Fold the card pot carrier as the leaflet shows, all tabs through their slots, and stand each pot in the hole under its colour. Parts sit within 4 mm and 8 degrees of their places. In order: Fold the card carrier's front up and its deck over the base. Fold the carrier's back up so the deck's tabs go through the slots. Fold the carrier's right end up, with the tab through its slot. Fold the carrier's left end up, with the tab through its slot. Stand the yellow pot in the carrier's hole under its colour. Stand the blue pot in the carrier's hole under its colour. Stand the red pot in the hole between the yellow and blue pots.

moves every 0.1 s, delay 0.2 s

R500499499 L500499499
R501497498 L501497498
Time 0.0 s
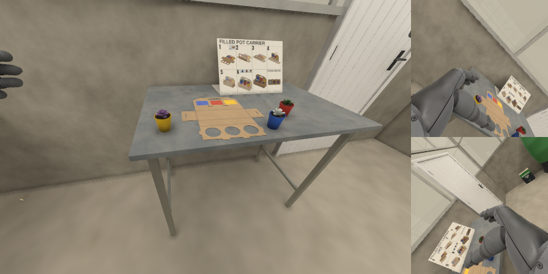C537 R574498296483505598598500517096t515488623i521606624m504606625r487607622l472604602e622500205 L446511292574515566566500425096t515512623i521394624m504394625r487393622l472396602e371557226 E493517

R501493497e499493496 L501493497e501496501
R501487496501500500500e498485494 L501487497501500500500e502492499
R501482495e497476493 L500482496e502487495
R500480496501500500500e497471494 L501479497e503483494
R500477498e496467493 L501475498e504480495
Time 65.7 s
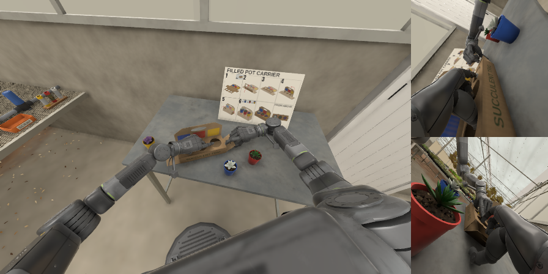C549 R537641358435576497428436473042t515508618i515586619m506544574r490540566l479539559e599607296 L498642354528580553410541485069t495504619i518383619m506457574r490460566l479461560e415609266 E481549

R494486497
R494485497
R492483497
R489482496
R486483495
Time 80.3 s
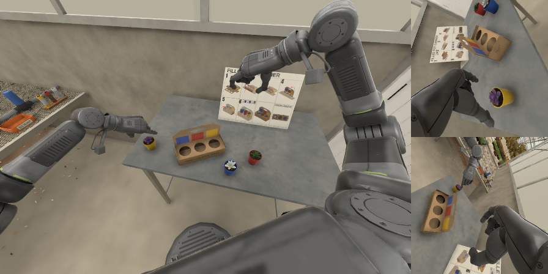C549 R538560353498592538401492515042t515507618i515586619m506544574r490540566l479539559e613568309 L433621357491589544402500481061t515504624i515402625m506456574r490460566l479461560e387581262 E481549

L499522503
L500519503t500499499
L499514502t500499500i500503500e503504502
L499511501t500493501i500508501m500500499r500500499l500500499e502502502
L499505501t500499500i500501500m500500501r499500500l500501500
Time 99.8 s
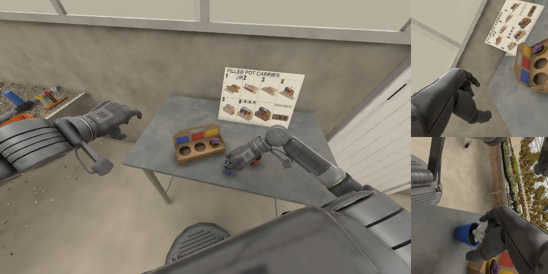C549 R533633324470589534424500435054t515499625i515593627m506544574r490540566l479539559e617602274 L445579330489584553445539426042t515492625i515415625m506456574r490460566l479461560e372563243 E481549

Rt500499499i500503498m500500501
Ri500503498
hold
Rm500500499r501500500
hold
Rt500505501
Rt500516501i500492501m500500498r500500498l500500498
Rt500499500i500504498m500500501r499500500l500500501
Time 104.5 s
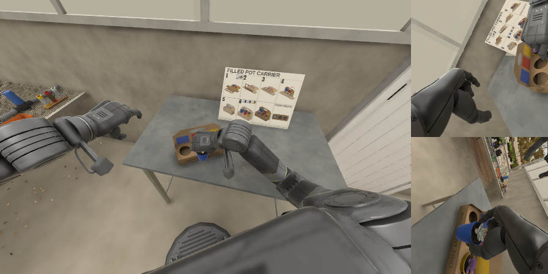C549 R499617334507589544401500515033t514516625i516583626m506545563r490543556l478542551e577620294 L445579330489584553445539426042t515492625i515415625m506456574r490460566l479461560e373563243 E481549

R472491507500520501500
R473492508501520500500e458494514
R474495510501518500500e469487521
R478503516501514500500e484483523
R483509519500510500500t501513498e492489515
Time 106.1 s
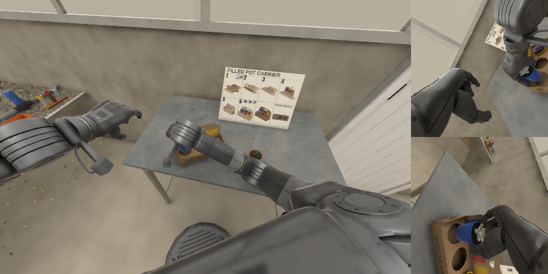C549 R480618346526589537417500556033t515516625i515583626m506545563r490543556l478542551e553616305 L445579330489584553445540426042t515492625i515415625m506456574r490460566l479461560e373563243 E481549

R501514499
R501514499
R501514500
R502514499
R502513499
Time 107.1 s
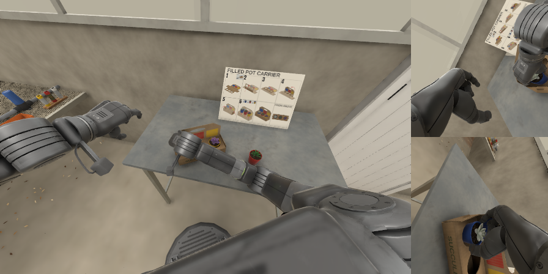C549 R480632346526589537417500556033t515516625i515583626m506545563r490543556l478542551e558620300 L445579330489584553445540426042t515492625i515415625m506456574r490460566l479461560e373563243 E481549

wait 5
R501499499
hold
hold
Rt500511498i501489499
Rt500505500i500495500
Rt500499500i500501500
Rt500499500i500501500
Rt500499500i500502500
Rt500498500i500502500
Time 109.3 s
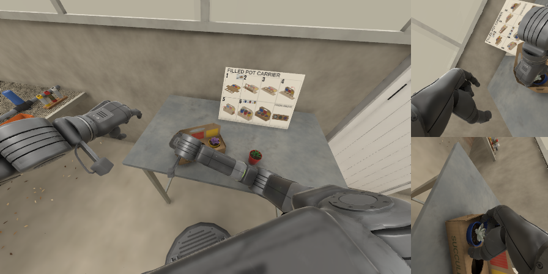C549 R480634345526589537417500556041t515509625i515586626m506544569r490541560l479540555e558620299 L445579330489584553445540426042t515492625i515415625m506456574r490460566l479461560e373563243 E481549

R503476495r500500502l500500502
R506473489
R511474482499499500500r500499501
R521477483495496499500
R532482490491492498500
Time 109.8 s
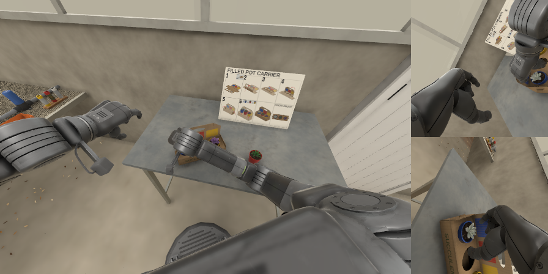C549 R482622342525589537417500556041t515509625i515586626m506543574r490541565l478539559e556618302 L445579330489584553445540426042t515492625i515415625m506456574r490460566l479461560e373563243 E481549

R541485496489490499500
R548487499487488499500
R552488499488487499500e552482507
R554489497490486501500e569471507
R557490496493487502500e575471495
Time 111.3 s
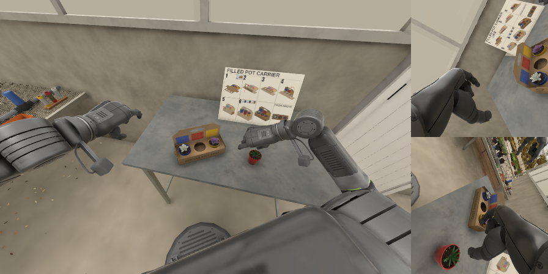C549 R554615333496591541400499494041t515509625i515586626m506543574r490540566l478539559e618605260 L445578330489584553445540426042t515492625i515415625m506456574r490460566l479461560e372563243 E481549

R519507500508494500500
R510504500504497500500
R503501500
hold
R499500501500500499500
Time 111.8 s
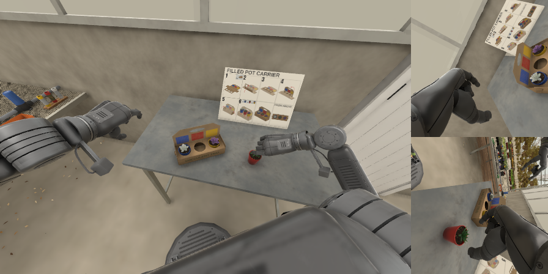C549 R565619333489584554402499482041t515509625i515586626m506543574r490540566l478539559e616608250 L445578330489584553445539426042t515492625i515415625m506456574r490460566l479461560e372563244 E481549

hold
Rt500497500i500502500
R499504501t500492500i500508500
R498511503t500492500i500508500
R498519506
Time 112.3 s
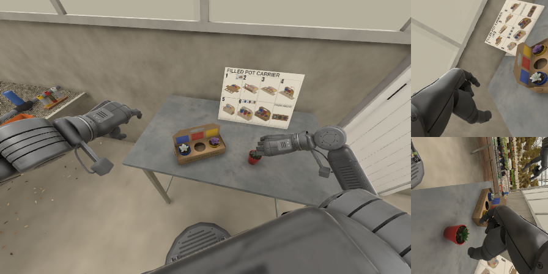C549 R565619333490584554402500481043t515507625i515587626m506543574r490540566l478539559e616608250 L445578330489584553445539426042t515492625i515415625m506456574r490460566l479461560e372563244 E481549

R498523508
R498523507
R498520506
R498516505t500499500
R498512504
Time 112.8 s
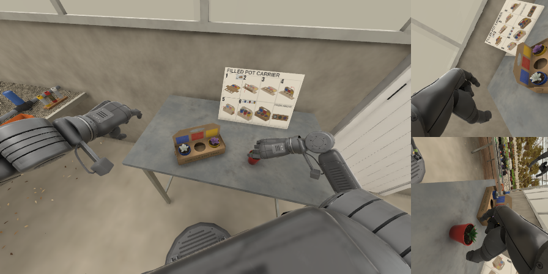C549 R564630336490584553402500481053t515500625i515594626m506543574r490540566l478539559e613611249 L445578330489584553445539426042t515492625i515415625m506456574r490460566l479461560e372563243 E481549

R499508502
hold
hold
hold
hold
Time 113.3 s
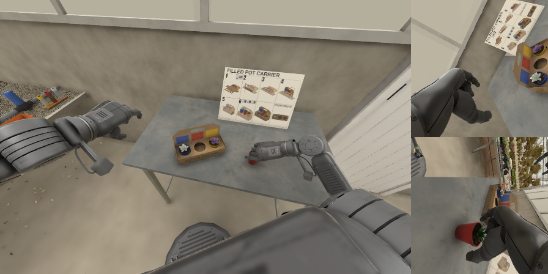C549 R564634337490584554402500482054t515499625i515594626m506543574r490540566l478539559e612612249 L445578330489584553445539426042t515492625i515415625m506456574r490460566l479461560e372563243 E481549

hold
R499499501
R498499502
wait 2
R500499500
hold
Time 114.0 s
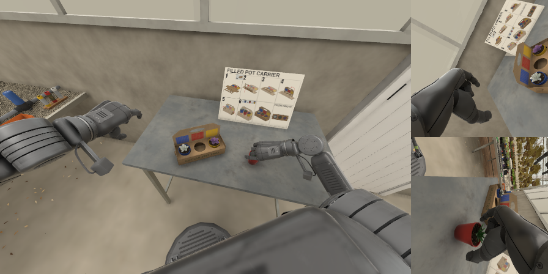C549 R563634338490584554402500482054t515499625i515594626m506543574r490540566l478539559e612612250 L445578330489584553445539426042t515492625i515415625m506456574r490460566l479461560e372563243 E481549

Rt500506500i500494500
Rt500511500i500489500
Rt500510500i500489500
Rt500510500i500489500
Rt500510500i500489500
Rt500499500i500495500
Rt501503499i501496499
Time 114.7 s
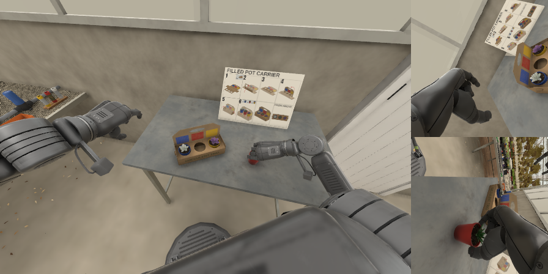C549 R563634338490584554402500482035t515511625i514580626m506543574r490540566l478539559e612612249 L445578330489584553445539426042t515492625i515415625m506456574r490460566l479461560e372563243 E481549

Rt501509499i501491499m500500497r500500497l501500498
Rt501514499i501489499
Ri501489499m500500497r500500497l501500497
Rt500515499i501486498m500500497r500500497
Rm500500497r500500497l500500498
Rm500500497r500500497l500500498
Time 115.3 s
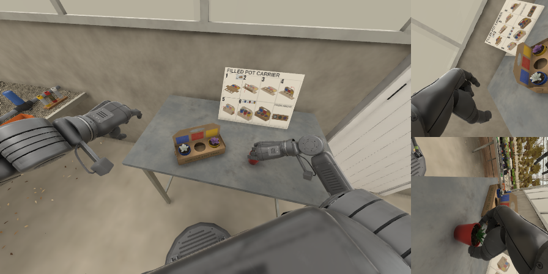C549 R563634338490584554402500482035t515512624i515579626m506543570r490540562l479539556e612612249 L445578330489584553445539426042t515492625i515415625m506456574r490460566l479461560e372563243 E481549

Ri502486498m500500497r500500497l500501498
hold
Rm500500497r500501498l500501498
hold
hold
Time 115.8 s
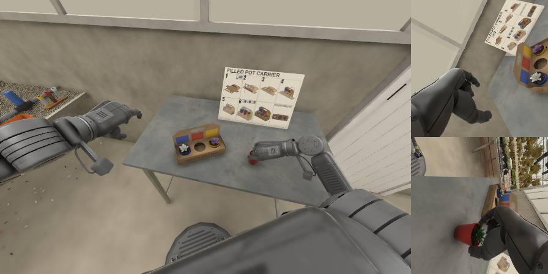C549 R563634338490584554402500482034t515512625i515579625m506544565r491540558l479541553e612612249 L445578330489584553445539426042t515492625i515415625m506456574r490460566l479461560e372563243 E481549

Rm500501499r499501499l500501499
hold
R499494500
R499486500m500501499r500502499l500500499
R495477501500501500500
R488471501500502500500
R476469503500505500500
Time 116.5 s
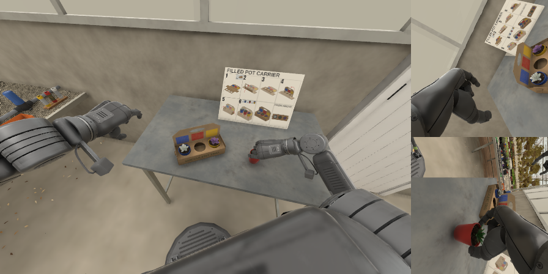C549 R562629338490584554402500482035t515512625i515579625m506545563r490543556l478542551e614610251 L445578330489584553445539426042t515492625i515415625m506456574r490460566l479461560e372563243 E481549

R463470504500508500500e496502528
R454470505500510500500e492504537
R452470505500511500500e489503545
R451470505500512501500e484501552
R451470505500512501500e475502558
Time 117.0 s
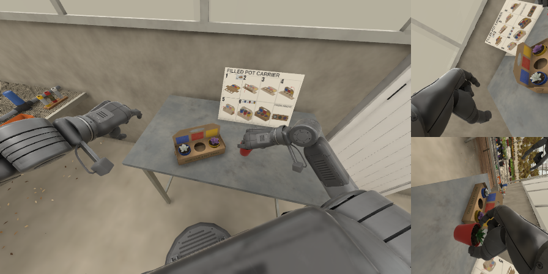C549 R544614340499584554400501496035t515512625i515579625m506545563r490543556l478542551e612611268 L445579330489584553445539426042t515492625i515415625m506456574r490460566l479461560e372563243 E481549

R452470505500511501500e463502561
R452470505500511501500e452501561
R451469505500511501500e443497559
R451469505500511500500e437491555
R454474504500510500500e446484547
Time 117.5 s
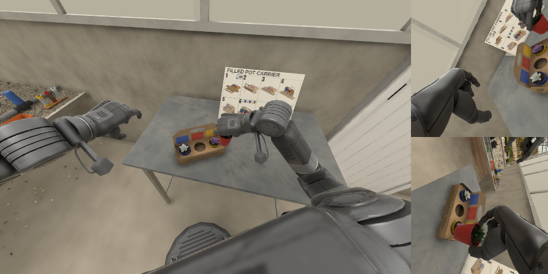C549 R520599343510584553402500517035t515512625i515579625m506545563r490543556l478542551e591610299 L445578330489584553445539426042t515492625i515415625m506456574r490460566l479461560e372563243 E481549

R459482503501510501500e457481536
R469497502501510501500e470491519
R479514501500509501500
R489531501500508500500
R495544501500508500500
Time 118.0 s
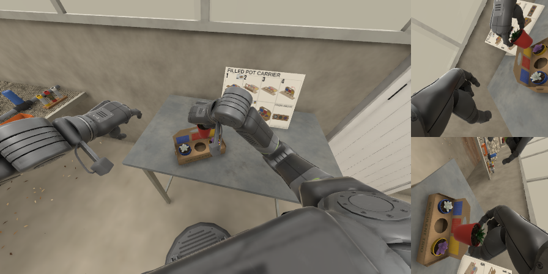C549 R501594344519584551406500535035t515512625i515579625m506545563r490543556l478542551e571605314 L445579330489584553445539426042t515492625i515415625m506456574r490460566l479461560e373563243 E481549

R498547505500507500500
R497542512
R496529515501502501500
R496518514
R498508509
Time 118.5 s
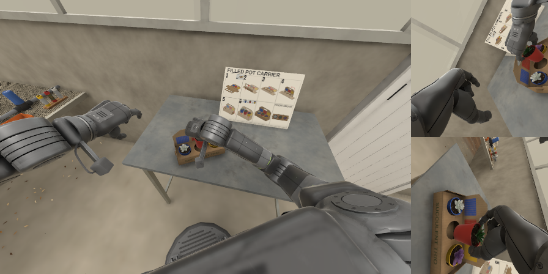C549 R498615349525584548411500545035t515512625i515579625m506545562r490543556l478542551e574613305 L445578330489584553445539426042t515492625i515415625m506456574r490460566l479461560e373563243 E481549

R499502503
Rt502514498
hold
L501499499
hold
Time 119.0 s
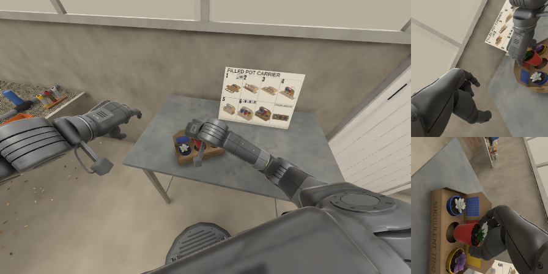C549 R498618351524584549411500545035t516512624i515579625m506545562r490543556l478542551e574614304 L445578330489584553445539426042t515492625i515415625m506456574r490460566l479461560e373563243 E481549

R502499499
hold
Rt499514499
R501498499
hold
R501499499
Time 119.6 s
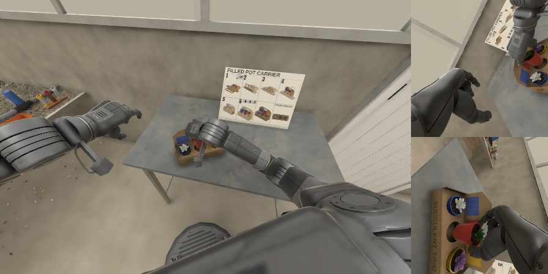C549 R498618351524584549411500545035t516511624i515579625m506545563r490543556l478542551e574614304 L445578330489584553445539426042t515492625i515415625m506456574r490460566l479461560e373563243 E481549

R501501499
R501506499
R501511499
R500514499
R500514499
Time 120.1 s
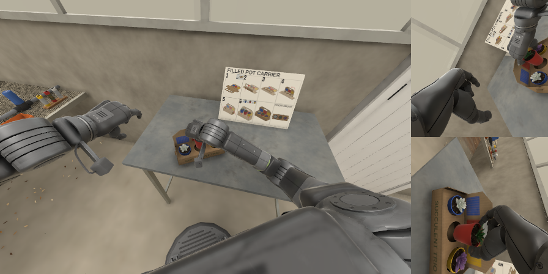C549 R498620351524584549411500545036t515511624i515579625m506545562r490543556l478542551e576615303 L445578330489584553445539426042t515492625i515415625m506456574r490460566l479461560e373563243 E481549

R501515500
R501515500
R501513499
R501512499
R500510500
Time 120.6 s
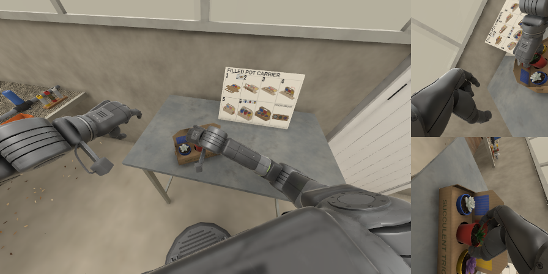C549 R498628351524584549411500545036t515511624i515579625m506545563r490543556l478542551e578617299 L445578330489584553445539426042t515492625i515415625m506456574r490460566l479461560e373563243 E481549

R500509500
R500508499
R501506499
hold
hold
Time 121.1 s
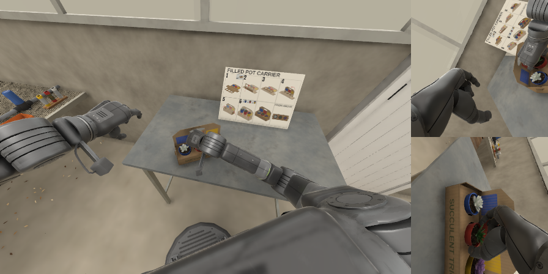C549 R498633351524584549411500545035t515512624i515579625m506545562r490543556l478542551e579618297 L445578330489584553445539426042t515492625i515415625m506456574r490460566l479461560e373563243 E481549

R501500500t501513499i501488498
Rt500506500i500494500
Rt500499500i500501500
Rt500499500
Rt500498500i500501500
Rt500498500i500502500
Rt500496500i500504500
Rt500498500
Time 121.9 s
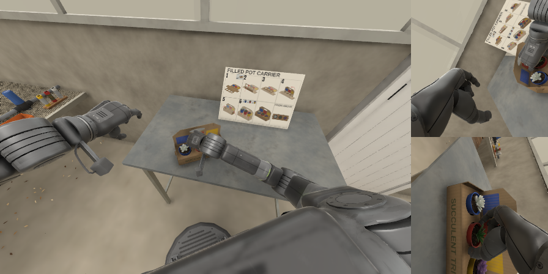C549 R498634351524584549411500545039t515509624i515581626m506545562r490543556l478542551e579618297 L445578330489584553445539426042t515492625i515415625m506456574r490460566l479461560e373563243 E481549

Ri500503500m500499505r500499502l500499501
Rt500501500m500499506r500498506l501498505
Rm500500506r500499504l501499504
R500494499m500500506l500499503
R501487498m500499505r500498504l500500502
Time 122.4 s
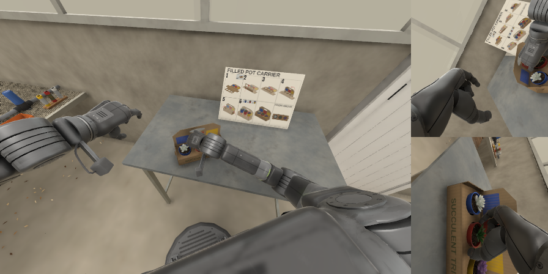C549 R498634351524584549411500545042t515508624i515585626m506544568r490541560l478540555e579618297 L445578330489584553445539426042t515492625i515415625m506456574r490460566l479461560e373563243 E481549

R501480497m500499504
R502475495l501500502
R505474490499500500500r500500502
R510474483l500500502
R518478486496498503500r500501501l500500502
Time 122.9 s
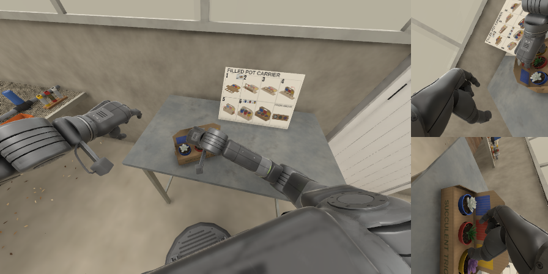C549 R499624349524584548411500545042t515508624i515585626m506543574r490539565l479539557e577616300 L445578330489584553445539426042t515492625i515415625m506456574r490460566l479461560e373563243 E481549

R526484494492496507500r500501501
R537487502490494511500
R545486506490493513500
R550483505494494515500
R552480503498495515500
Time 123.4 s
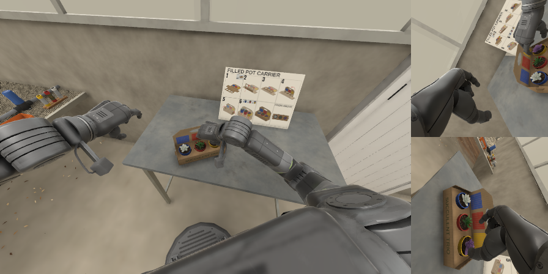C549 R513615346508592539408492538042t515508624i515585626m506543574r490540566l478539559e596610296 L445578330489584553445540426042t515492625i515415625m506456574r490460566l479461560e373563243 E481549

R552478500502495514500e559468453
R549476498506496512500e547472449
R544477496507498510500e531484449
R538478496508499508500e515498455
R531483497507500506500
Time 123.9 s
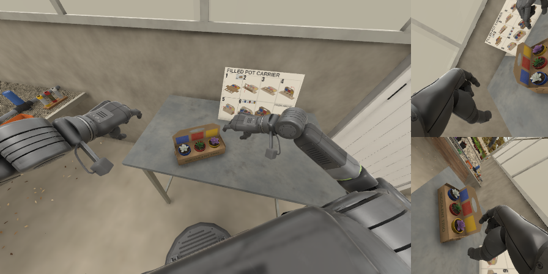C549 R538604346483589543410469529042t515508624i515585626m506543574r490540566l478539559e622596273 L445578330489584553445540426042t515492625i515415625m506456574r490460566l479461560e372563243 E481549

R522489498505500504500
R512494499
R505498500
hold
R499500500
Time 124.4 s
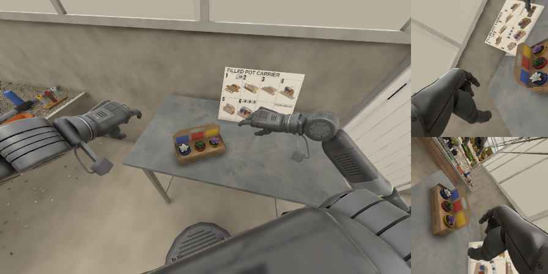C549 R548598345477584549412461526042t515508624i515585626m506543574r490540566l478539559e623598262 L445578330489584553445539426042t515492625i515415625m506456574r490460566l479461560e372563243 E481549

hold
hold
hold
hold
hold
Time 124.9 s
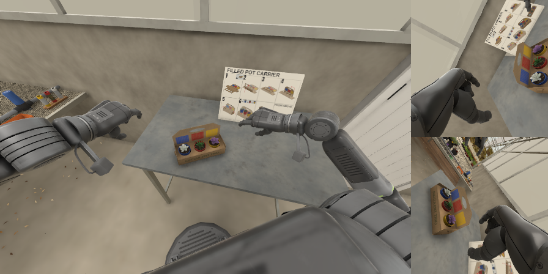C549 R548598345477584549412461526042t515508624i515585626m506543574r490540566l478539559e623598261 L445578330489584553445539426042t515492625i515415625m506456574r490460566l479461560e372563243 E481549

hold
hold
hold
hold
hold
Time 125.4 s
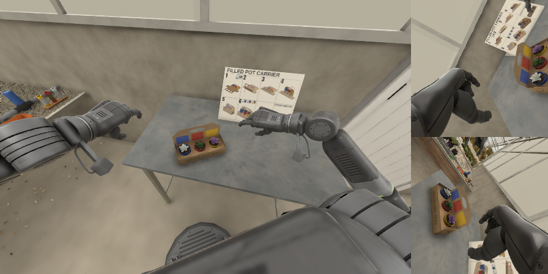C549 R548598345478584549412461526042t515508624i515585626m506543574r490540566l478539559e623598261 L445578330489584553445539426042t515492625i515415625m506456574r490460566l479461560e372563243 E481549

done
